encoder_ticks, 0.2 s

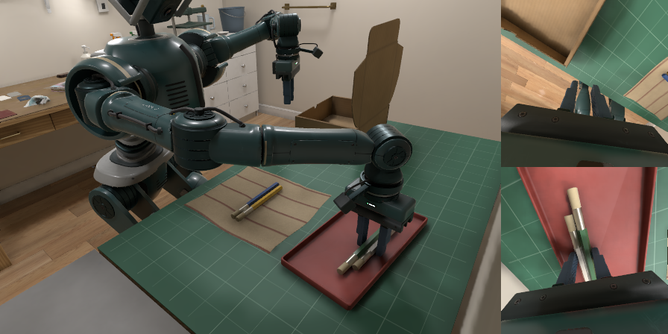R joints 88 24 -95 46 -87 84 -41, 626 -237 16, 1 1 -100, -89 45 0, 29. L joints 109 56 -92 126 -74 95 -110, 351 202 151, 1 0 -100, 0 -100 0, 26. Torso joints 270. Base. Camera 596 -752 468, -33 81 -49, 94 34 -6
3046,2317,969,2574,1055,3004,1584,29,3292,2689,999,3477,1209,3125,794,26,270,0,0,2048

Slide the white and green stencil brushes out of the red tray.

3052,2319,970,2579,1057,3013,1586,25,3292,2689,999,3477,1209,3125,794,26,270,0,0,2048
